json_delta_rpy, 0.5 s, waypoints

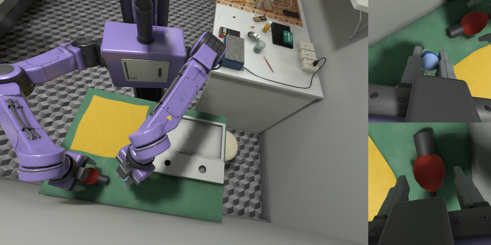R 569 -199 63, 3 8 -100, 95 -33 0, 72. L 595 -55 144, 28 -36 -89, -79 -62 0, 26. Base. Camera 652 26 698, -39 18 -90, 8 98 16

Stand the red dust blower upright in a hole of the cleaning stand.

{"right": {"position": {"x": 0.4, "y": 3.7, "z": -36.9}, "rotation": {"roll": 0.3, "pitch": 0.0, "yaw": 0.5}, "grip": 0.69}, "left": {"position": {"x": -53.3, "y": 122.1, "z": 8.0}, "rotation": {"roll": -4.2, "pitch": -3.2, "yaw": 6.8}, "grip": 0.26}, "base": {"forward": 0.1, "left": 0.0, "turn_left": 0.0}}
